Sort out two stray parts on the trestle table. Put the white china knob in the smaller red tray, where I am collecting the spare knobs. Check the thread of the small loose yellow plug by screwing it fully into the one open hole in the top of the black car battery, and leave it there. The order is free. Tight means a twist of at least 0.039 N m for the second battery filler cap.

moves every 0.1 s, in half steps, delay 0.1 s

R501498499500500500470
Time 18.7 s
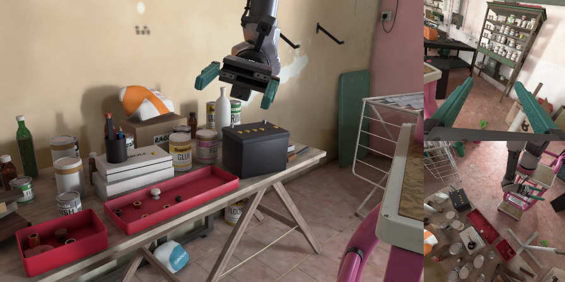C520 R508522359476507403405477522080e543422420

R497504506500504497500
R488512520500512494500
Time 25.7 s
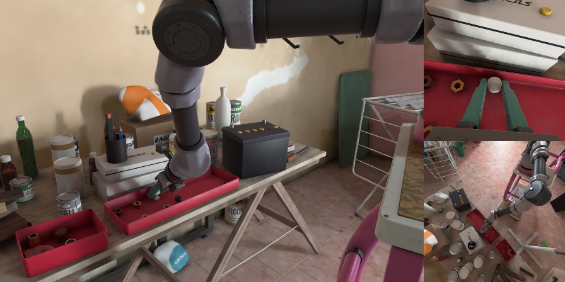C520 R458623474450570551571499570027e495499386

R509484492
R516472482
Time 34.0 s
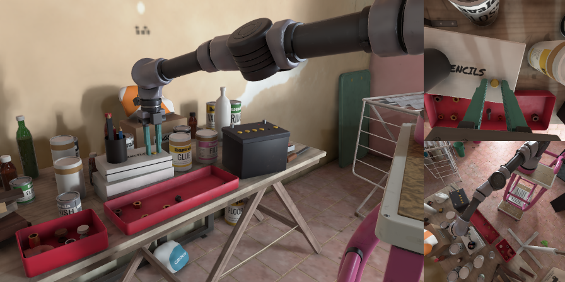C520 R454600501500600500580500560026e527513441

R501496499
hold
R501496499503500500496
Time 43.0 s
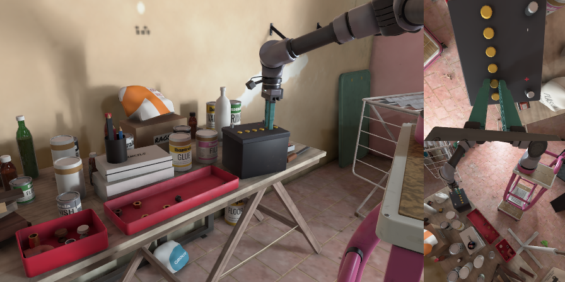C520 R554588534500600500493500600016e618488471

R500504497500570500500
R500504497500552500500
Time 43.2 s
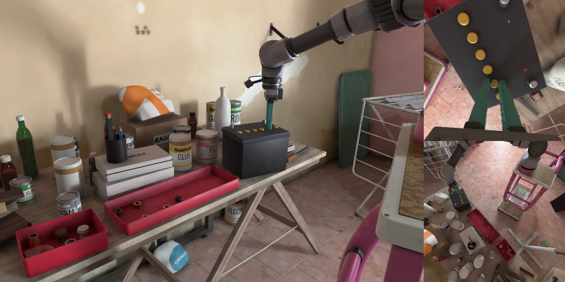C520 R554588534500600500518500598016e617485471

R500504497501534499500
R500504497501518499500
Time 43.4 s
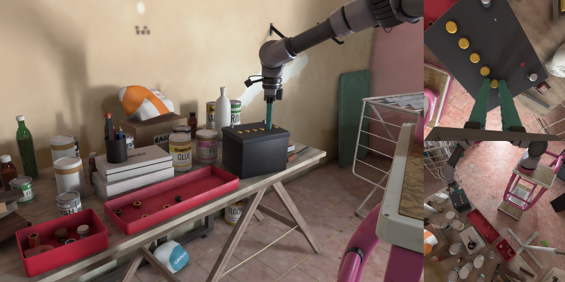C520 R554588534500600500531500595016e615483471

hold
hold
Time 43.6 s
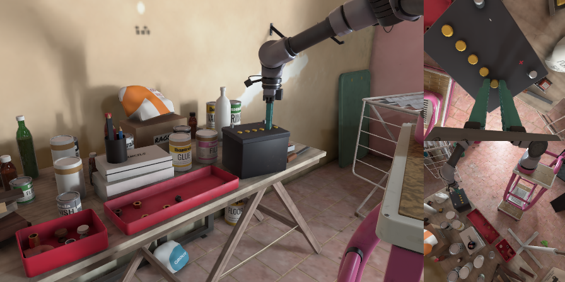C520 R554588534501600500534500594016e615483471

R500502497
R500500497500500500510
R500500497500500500504
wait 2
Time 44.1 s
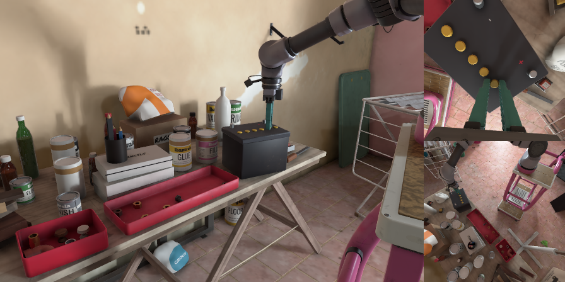C520 R554588534501600500534500594016e615483471

hold
hold
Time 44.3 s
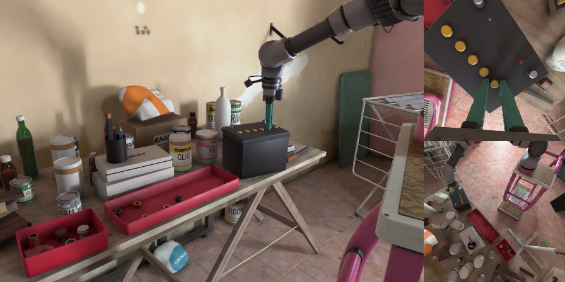C520 R554589534501600500534500594020e615483471

R500496497501494501500
R500496497500472500500
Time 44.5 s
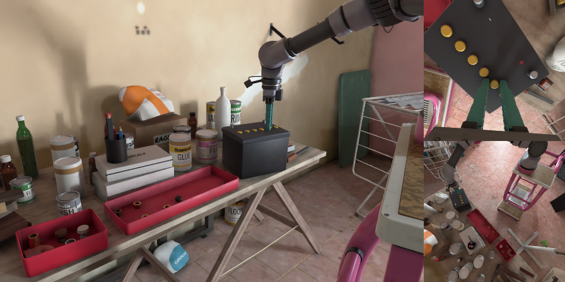C520 R554589534500600500531500595020e615483471

R501496499500446500500
R500498500500420500500e520534500
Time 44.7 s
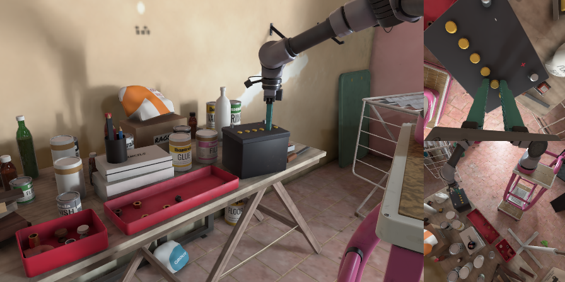C520 R554589534500600500516500599020e616484471

R501498499500402500500e524540499
R500498497500394500500e521540499
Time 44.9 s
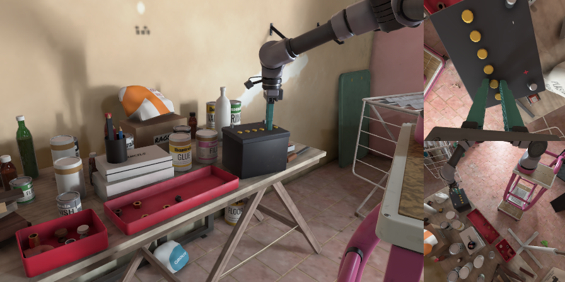C520 R554589534500600500482500598020e619489471

R502496496500392500500e517536498
R500496497500392500500e516536499
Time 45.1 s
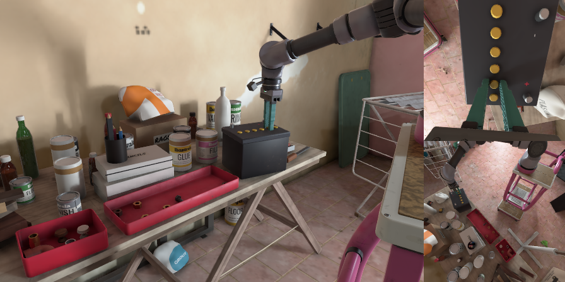C520 R554589534500600500447500584020e621492471

R500498497500394500500e511536497
R501498499500414500500e509530497
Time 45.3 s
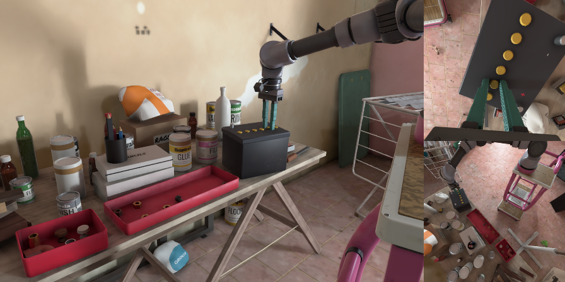C520 R554589534500600500414500552020e622496471

R501496499500440500500
R500496497500468500500
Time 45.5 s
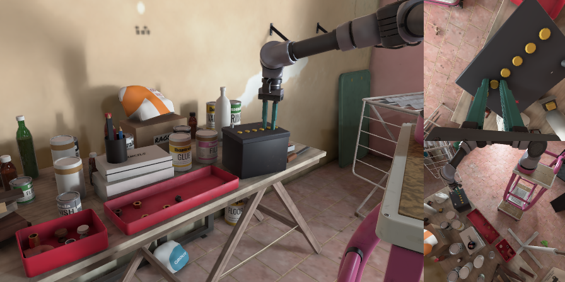C520 R554589534500600500407500536020e623498471

hold
hold
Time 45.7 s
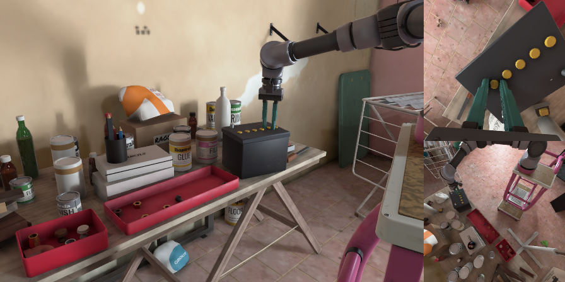C520 R554589534500600500406500533020e623498471

R499496499500500500496
hold
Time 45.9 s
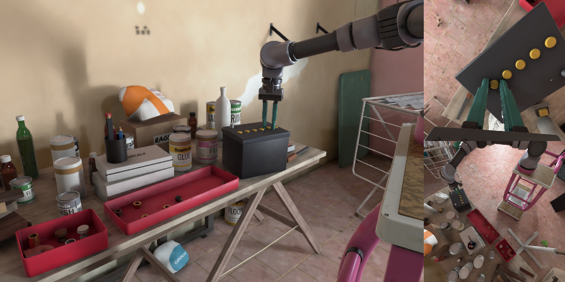C520 R554589534500600500406500533020e623498471

hold
hold
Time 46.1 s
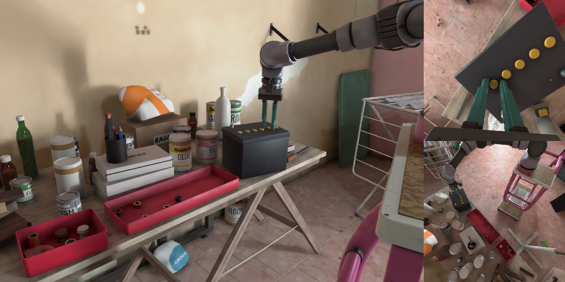C520 R554589534500600500406500533017e623498471

R500496497500500500496
hold
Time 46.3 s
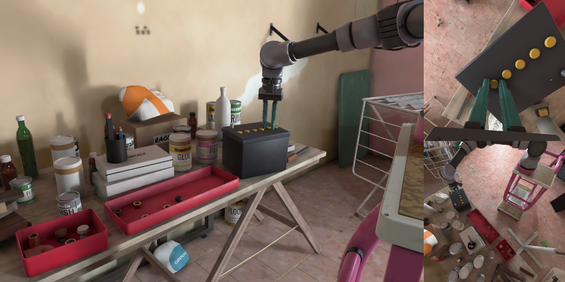C520 R554589534500600500406500533016e623498471

R500496497500504500496
R500496497500524500500
R500496497500548500505
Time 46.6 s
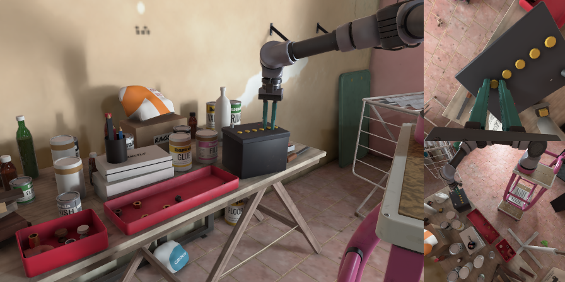C520 R554589534500600500407500536016e622497471

R500496497501578499500e493478501
R500496497503600500500e490474501
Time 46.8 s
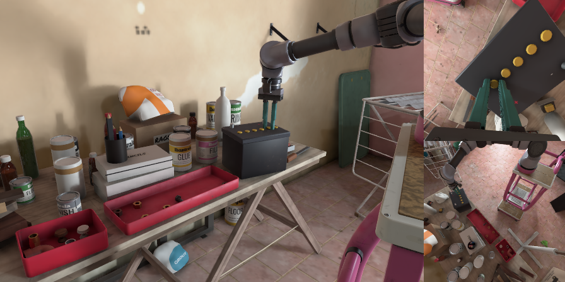C520 R554589534500600500416500554016e621495471

R500496497501610501500e487468501
R500496497500614500500e483466502
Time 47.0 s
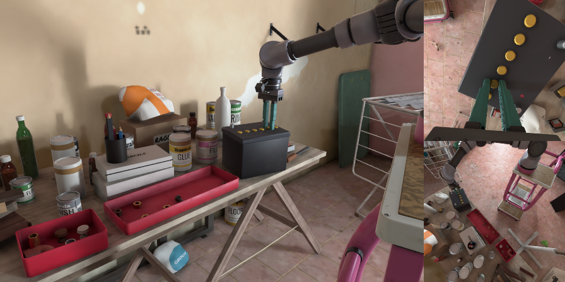C520 R554589534500600501442500581016e620492471

R500496497500614500500
R500496497500614500500
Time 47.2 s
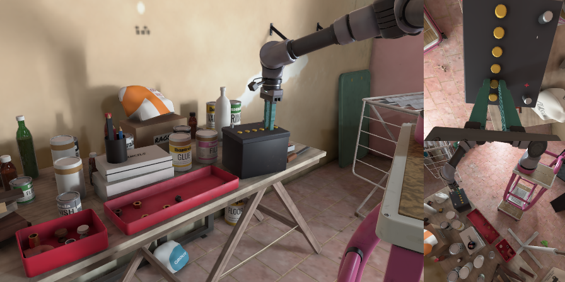C520 R554589534500600500478500598016e618488471

R500496497500614500500
R500496497501614499500e476466501
